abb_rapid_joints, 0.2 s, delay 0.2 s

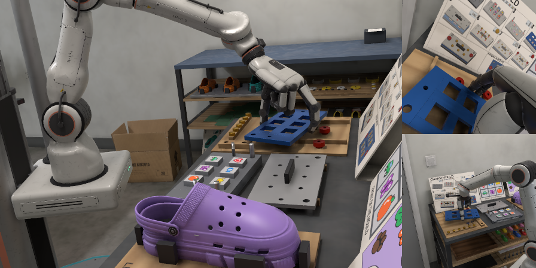R joints -2 13 104 -46 45 49, 681 -43 849, -1 1 -100, 81 -59 -2, 126, tips 22 -6 177, 34 141 178, 9 142 178, -13 58 85, -30 57 77. Torso joints 333. Base. Camera 482 -1199 1224, -3 95 -31, 99 0 -11
MoveAbsJ [-1.6,12.8,103.5,-46.3,45.1,48.7], vmax, fine, tool0;
g_MoveTo 126.1;
Set_thumb [21.7,-5.9,176.9];
Set_index [33.6,141.5,177.8];
Set_middle [9.1,141.5,177.8];
Set_ring [-13.5,57.7,84.9];
Set_little [-29.6,56.9,76.9];
Set_torso [333.1];
Set_base [0.0,0.0,0.0];

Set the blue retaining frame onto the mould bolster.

MoveAbsJ [-1.5,12.1,102.5,-45.6,46.7,46.6], vmax, fine, tool0;
g_MoveTo 111.5;
Set_thumb [22.3,28.1,178.7];
Set_index [32.6,124.8,180.3];
Set_middle [8.9,124.7,177.8];
Set_ring [-14.6,58.9,80.5];
Set_little [-30.1,58.5,72.7];
Set_base [0.0,-0.2,0.0];
